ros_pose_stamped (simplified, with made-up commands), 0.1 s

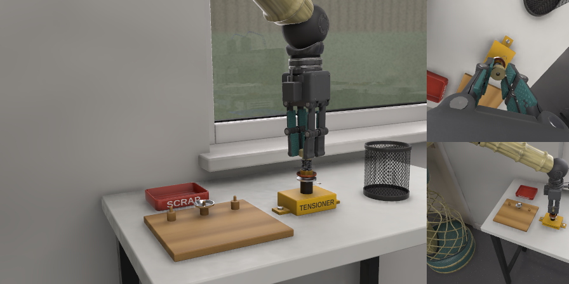R 826 -693 1057, 0 -1 -100, -51 -86 1, 26. Base. Camera -2 -852 1222, 90 39 -18, 39 -92 -4
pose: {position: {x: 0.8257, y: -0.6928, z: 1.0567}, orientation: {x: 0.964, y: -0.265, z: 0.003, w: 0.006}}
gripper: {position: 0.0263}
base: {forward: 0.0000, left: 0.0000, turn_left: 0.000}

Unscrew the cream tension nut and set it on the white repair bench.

pose: {position: {x: 0.8249, y: -0.6938, z: 1.0524}, orientation: {x: 0.981, y: -0.196, z: -0.001, w: 0.003}}
gripper: {position: 0.0210}
